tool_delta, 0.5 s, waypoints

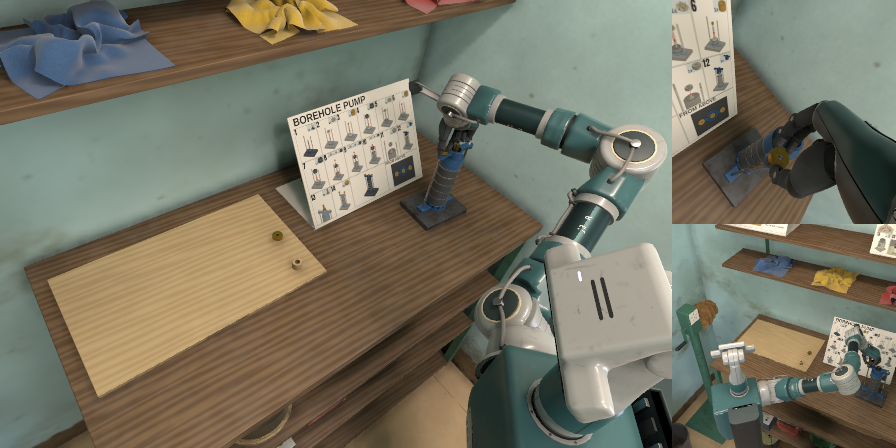R 346 647 905, -1 100 0, 54 0 84, 19, tips 14 30 124, 24 64 125, 5 65 125, -10 40 62, -21 40 56. Base. Camera 886, 8 72 69, 99 -12 0

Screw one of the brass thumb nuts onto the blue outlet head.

R502499502501500611485t502511497i499495498m500495498r500500497l500500497 B500501500
